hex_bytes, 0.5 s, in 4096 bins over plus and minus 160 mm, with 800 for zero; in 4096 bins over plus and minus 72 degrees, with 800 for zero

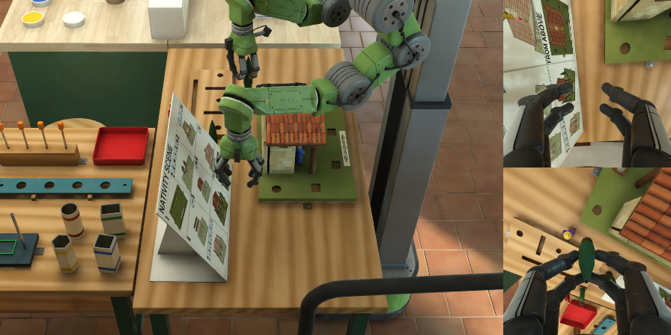R -20 1201 1566, 0 100 -1, 48 -1 -88, 19, tips 18 -18 146, 18 17 146, -18 5 142, -18 -7 143. L -24 1240 1182, 0 100 1, 100 0 -9, 42, tips 19 29 147, 18 -29 146, -18 -29 146, -18 28 146. Base. Camera 1383, 0 71 70, 100 -1 0

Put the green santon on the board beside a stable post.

9ED8337C18067FABEDF73800800800800800800800800800800800800800800800800800800AAD800800800800800800800800800800800800800800800
